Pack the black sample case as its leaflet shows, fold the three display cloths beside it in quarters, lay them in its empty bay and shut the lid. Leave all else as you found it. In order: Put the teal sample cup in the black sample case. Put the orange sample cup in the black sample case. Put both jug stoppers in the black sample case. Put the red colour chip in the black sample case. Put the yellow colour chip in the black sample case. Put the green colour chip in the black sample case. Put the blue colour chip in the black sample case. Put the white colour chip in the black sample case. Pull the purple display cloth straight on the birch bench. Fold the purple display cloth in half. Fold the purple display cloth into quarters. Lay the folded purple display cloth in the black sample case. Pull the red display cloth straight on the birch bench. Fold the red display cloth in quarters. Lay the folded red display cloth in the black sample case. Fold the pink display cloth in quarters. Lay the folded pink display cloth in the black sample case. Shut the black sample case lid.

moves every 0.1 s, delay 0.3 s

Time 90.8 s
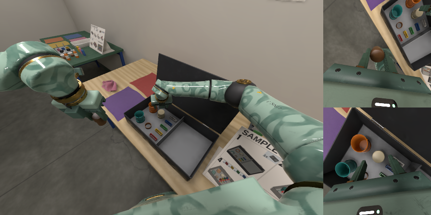C548 R500623364497594534600500507063e567557318 L444581309500598518600500499036e381523264 E488548

R497452483500503499500
R498452483499503500500
R501453484499503500500 L501500500
R506456485500503500500 L502500501
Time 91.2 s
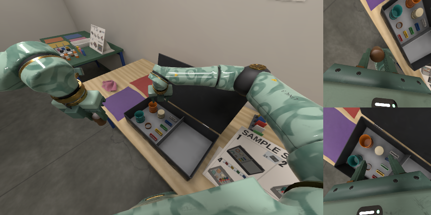C548 R499603357499594535600500504063e569545320 L444581309500598518600500499036e381523264 E488548

R513460486500504499500 L502500502
R520463487499504499500 L503501503
R528466489499504500500 L504502504
R535469491499505500500 L504502506
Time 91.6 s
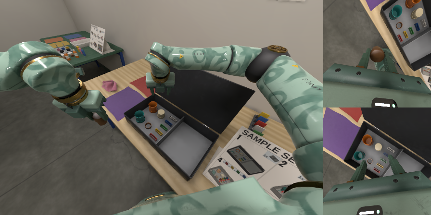C548 R502584350500594535600500500063e573534319 L445582310500598518600500499036e381524265 E488548

R541473492499505500500 L505502507500501500500
R544474492500505500500 L506503507
R545474492500505499500 L506503507
R544474493499506499500 L505503507
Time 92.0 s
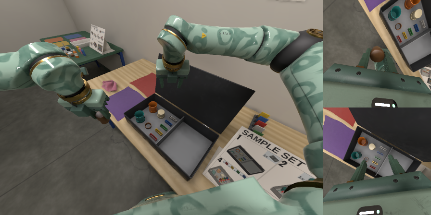C548 R516571346502594534600500493063e585526315 L447583312501598518600500498036e383524267 E488548

R544475493499506500500 L505503506
R545475493500505500500 L505503507
R545475492500505499500 L506503507500501500500
R545475492499506499500 L506503507
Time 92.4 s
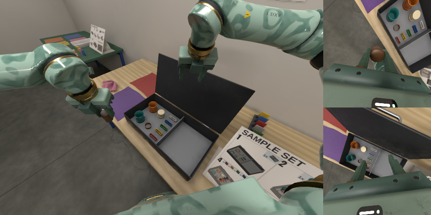C548 R535560343505594534599500485063e601521306 L449584315501598517600500498036e385525270 E488548

R545477493499506500500 L506503508
R546481494500505500500 L507504508
R547488495500506499500 L509506509501501500500
R548494495500507499500 L510508510
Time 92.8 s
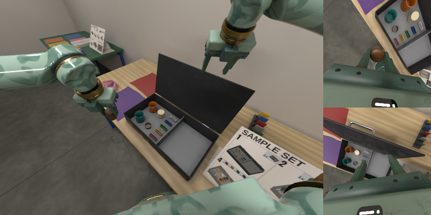C548 R554550340507594533598500478063e614518295 L452586319501599517600500497036e388526273 E488548

R549500497500507499500 L511509511500501500500
R549506498500507499500 L513510512500501500500
R550511498501507499500 L514511512
R551513498501507499500 L514512513501501500500
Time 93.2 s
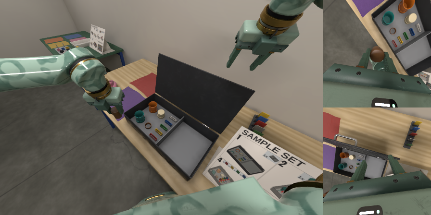C548 R574547338510594533595500469063e624522283 L456589323501598517600500496036e393527278 E488548

R551513498500507499500 L514512513
R550514499500508499500 L514512513500501500500
R550514499501508499500 L514512513500501500500
R551514499501508499500 L515512512
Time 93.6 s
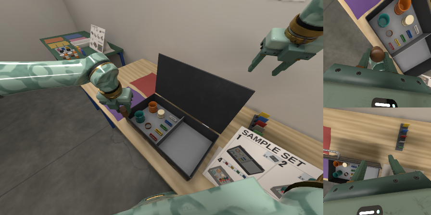C548 R595552337514594532592500460063e632531271 L462595329501598518600500495036e399531283 E488548

R551514498501507499500 L515512512501501500500
R550515498500507499500 L514512513
R549516499500507499500 L513513513500501500500
R546518499501507499500 L513514512500501500500
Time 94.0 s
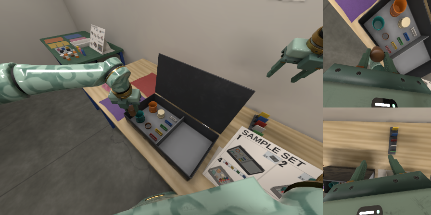C548 R616558336518593532587500450063e636539261 L468600335501598517600500493036e406534288 E488548

R540523500501507499500e501513487 L512515510501501500500
R534529501501506499500e501512489 L510515508
R527535502501505499500e500512491 L507517507
R522540502500504499500 L506518507
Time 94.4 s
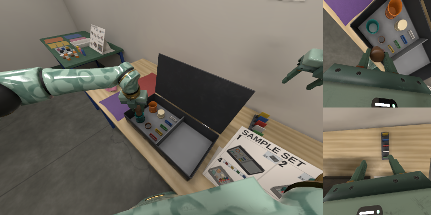C548 R636567336521593530581500442063e637544255 L474606340501599517600501492036e414538291 E488548

R516544503500504499500 L505521504
R513548503501504500500 L503522503
R511549503501503500500 L503522503
R510549503501503499500 L503521503
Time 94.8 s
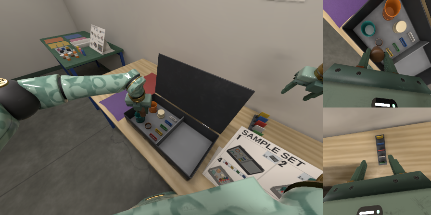C548 R645584337524593528577499437063e637548252 L477615343501598517600500492036e418544293 E488548

R510547504501503499500e500494507 L503522503
R509545504500503500500e500488510 L503524502
R507541503e499489513 L502523502
R506536502501501500500e499493513 L501521501
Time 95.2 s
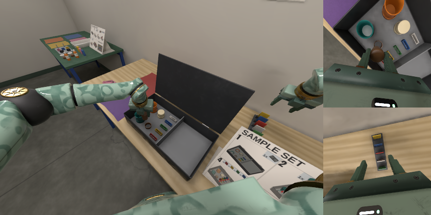C548 R650605339526593527574499433063e637548252 L478625344501598517600500492036e421550293 E488548

R504527501501501500500 L501518500
R503520501 L500515500
R501513501 L500510500
R500508500 L500506500
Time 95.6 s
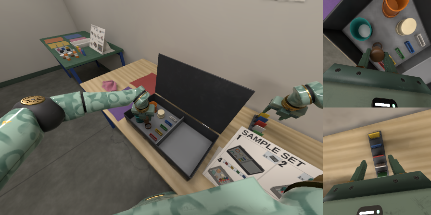C548 R652620340526593527572500431063e636544258 L479634345501598517600500492036e424556292 E488548

R500503500 L500503499
hold
hold
R500500499
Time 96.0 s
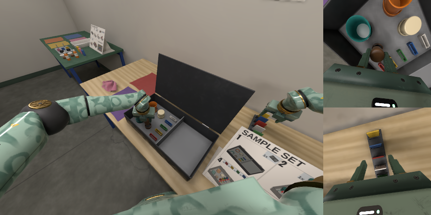C548 R653624341526593527572500431063e636544260 L479637345501598518600500492036e425559292 E488548

hold
L501501500500501500500
L501503500
L501504499
L502505499
L502505499
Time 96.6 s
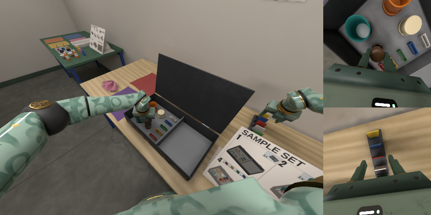C548 R653625341526593527572500431063e636544260 L479638345501598518600500491036e426559292 E488548

L501505499
L500505499
L500506500
L500505500
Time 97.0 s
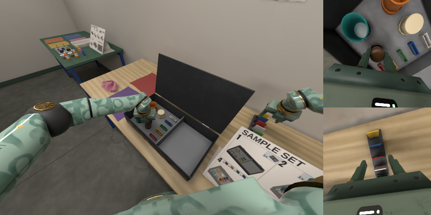C548 R653625341526593527572500431063e636544260 L480640345501598518600500491036e427560292 E488548

L500505500
L500505500
L500505499
L499505499
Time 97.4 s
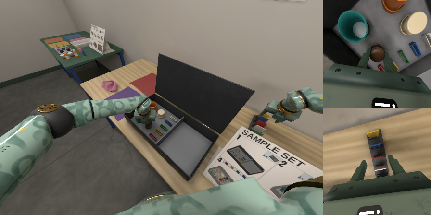C548 R653625341526593527572500431063e636544260 L480643345501598518600500491036e428562292 E488548

L499505499
L500505500
L500505500
L500505500
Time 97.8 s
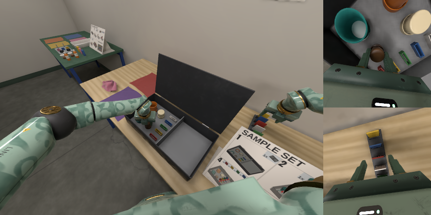C548 R653625341526593527572500431063e636544260 L480645345501598517600500491036e428564291 E488548

L500499500
hold
hold
L500500499
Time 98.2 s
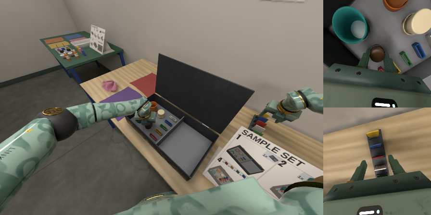C548 R653625341526593527572500431063e636544260 L480646345501598518600500491037e429564291 E488548

hold
hold
L499500500500500500513
hold
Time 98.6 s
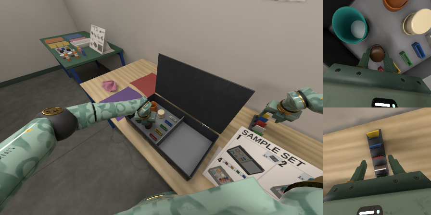C548 R653625341526593527572500431063e636544260 L480646345501598518600500491036e429564291 E488548

hold
hold
hold
hold
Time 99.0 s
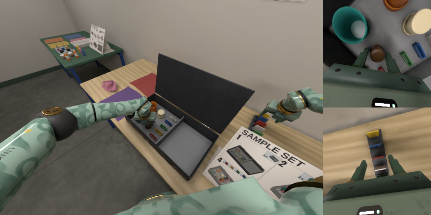C548 R653625341526593527572500431063e636544260 L480646345501598518600500491049e428564291 E488548

R500500500 L501496499
R500502500 L501492499
R501504500 L500486500
R501505501 L500481500
R501507502 L498475499
R502509502 L496470498499499500500
R502510502 L491467495
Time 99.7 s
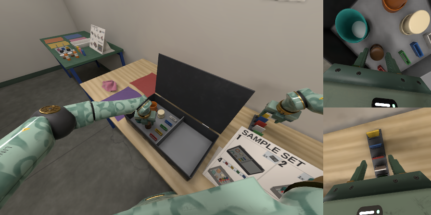C548 R653626341526593527572500431063e636544261 L480642345501598518600500491049e427561292 E488548

R502511502500501500500 L486465493500498500500
R501510502 L479465490500498500500
R500510501 L473467487499497500500
R500509500 L467469484499497500500
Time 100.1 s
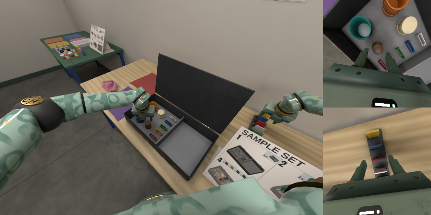C548 R654630342526593527572500431063e634543265 L477629343501598518600500492049e420552292 E488548

R500508500 L463471483499497500500
R500507500e498503503 L461474481499496499500
R500507500e498504502 L459477480499496500500
R500507500 L458479479499496500500
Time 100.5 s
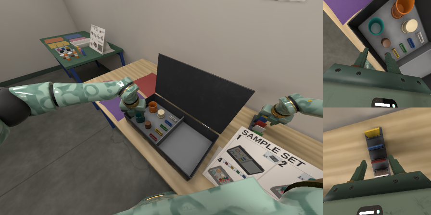C548 R654635343526593526572500430063e633544269 L465615338500598518600500496049e405542287 E488548

R500506500 L457481479499497500500
R500506499 L456485478499497500500
R500505499 L455487477499497500500
R500505500 L454487477499497500500
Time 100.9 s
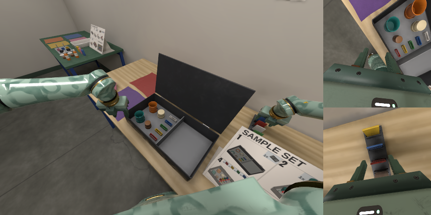C548 R654638343526593527572500430063e633545270 L448605330500598518600500502049e388536275 E488548

R500505500 L454488477499497500500
R500505499 L454488477500497501500
R500504499 L455488478500497501500
R500504500 L458489479499497500500
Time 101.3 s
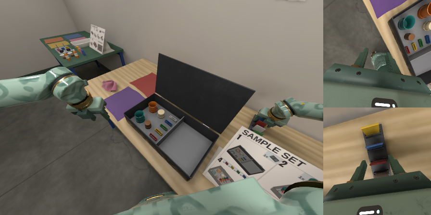C548 R654640343526593526572500430063e632545272 L428599320500598517600499506049e375533259 E488548

R500504500 L462490481499497500500
R500504500 L468492484
L475494487499498500500
R500501500 L483496491
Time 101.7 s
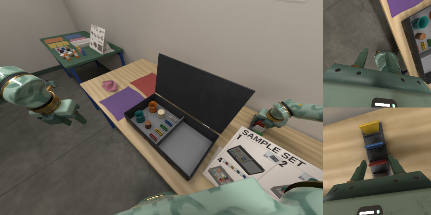C548 R654643343526593526572500430063e632546273 L410594311499598518599499510049e367533241 E488548

R500501500 L489497495
L495499498500500501500
hold
hold
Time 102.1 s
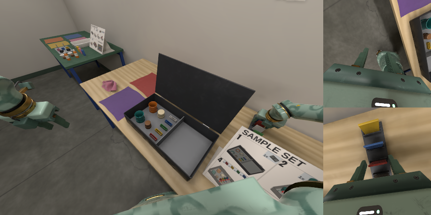C548 R654644343526593527572500430063e631546274 L400591307499599517599499512049e365534234 E488548

hold
R500500499501500500494
hold
R500500499500500500494
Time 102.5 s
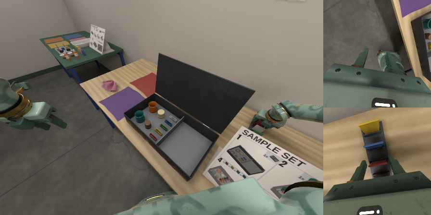C548 R654644343526593526572500430063e631546274 L400591306498599517599500512049e365534234 E488548

R500499500
R500499500500500500494
hold
R500500500500500500494
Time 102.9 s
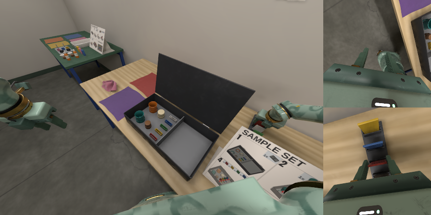C548 R654644343526593527572500430051e631546274 L400591306498599517599500512049e365534234 E488548

hold
hold
hold
R500498500
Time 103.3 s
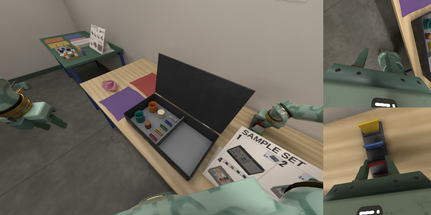C548 R654644343526593527572500430045e631546274 L400591306498599517599500512049e365534234 E488548

R500496500
R500492500
R500488500
R500482499
R499477499
R498470499
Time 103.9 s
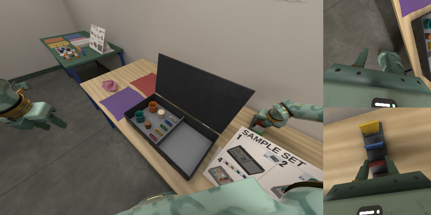C548 R654642343526593527572500430045e632545272 L400591306498599517599500512049e365534234 E488548

R497465499500499500500
R496460498500498500500
R494457498500498500500
R491455498499497500500
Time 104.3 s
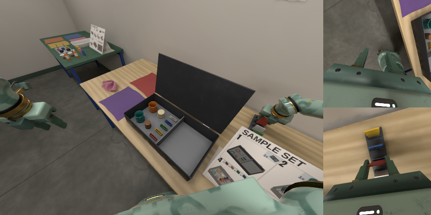C548 R654630342526593527572500430045e635543264 L400591306498599517599500512049e365534234 E488548

R489453497499496500500
R487452497500495500500
R485452497500494501500
R485452497499494501500
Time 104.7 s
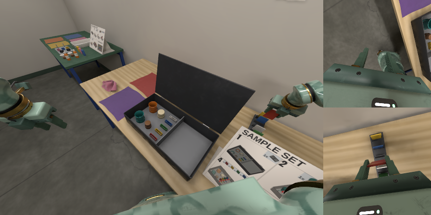C548 R651611342525592528575500434045e637542255 L400591306498599517599500512049e365534234 E488548

R485452496499494500500
R484452496499494500500
R483452497499494500500
R480456498499494500500
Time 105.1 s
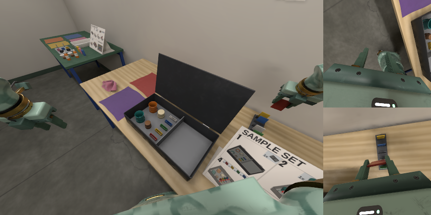C548 R645591340522593531580500440045e638541251 L400591306498599517599500512049e365534234 E488548

R475460499500494501500
R470465499500493501500
R465470499499493500500
R459476501499493500500
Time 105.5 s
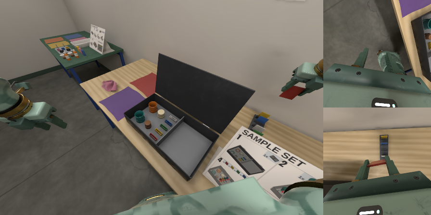C548 R637571338520593532585500448045e638539253 L400591306498599517599500512049e365534234 E488548

R454480502500492500500
R452482502500492500500
R451484501499492501500
R450485501499492501500
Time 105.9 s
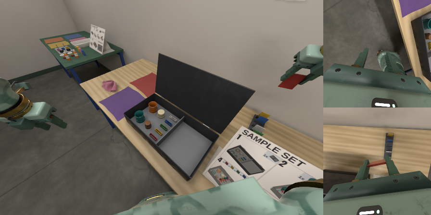C548 R621559338517593534590500457045e636537260 L400591306498599517599500512049e365534234 E488548

R449484502500493501500e489489529 Le499500500
R449484502500493500500e486487529
R450485501500492500500e484486530 Le499497499
R451488500499493501500
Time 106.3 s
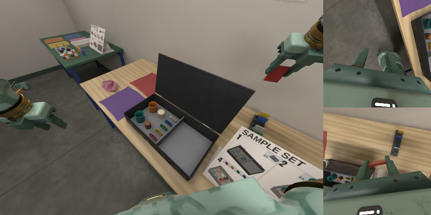C548 R601552339513593536594500467045e632534271 L400591306498599517599500512049e365534234 E488548

R451490499500494501500 L500498500
R451495498500495500500e481486526
R452499497500496500500e478486526
R452505495e478488524
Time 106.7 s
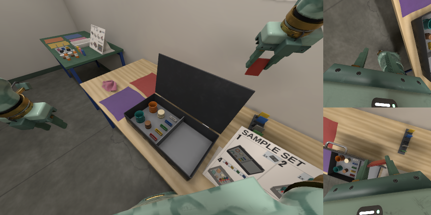C548 R579546339509593536597500477045e625529284 L400592306498599517599500512049e365533234 E488548

R452510494
R453513493
R453516492500500501500e469496526
R453517492e469496524
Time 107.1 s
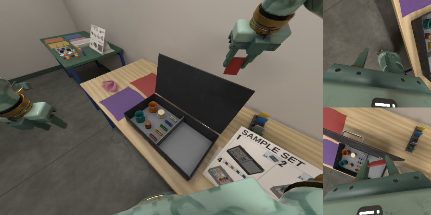C548 R558547338508593537598499481045e615523296 L400591306498599517599500512049e365533234 E488548

R453517492500501501500
R453517492
R453517492e459497520 L500500500
R453517492500501501500
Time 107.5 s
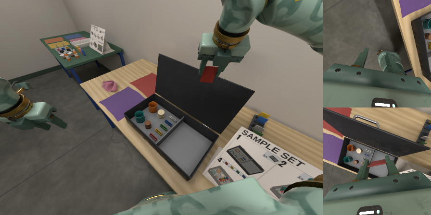C548 R538554335508593537598499481045e600522307 L400592307498599517599500512049e365533234 E488548

R454517492
R456519492500502500500
R459522493500503500500e458503511
R465526494501505501500
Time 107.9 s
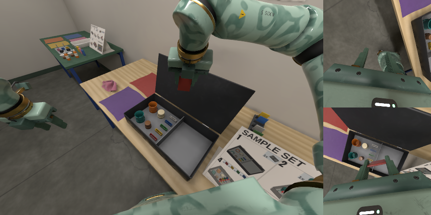C548 R517561332508593536598500479045e582522315 L400592306498599517599500512049e365533234 E488548

R471531495501507501500
R478537496500509501500e473517505
R484542498500511501500e477517503
R489545498500513500500e480518502
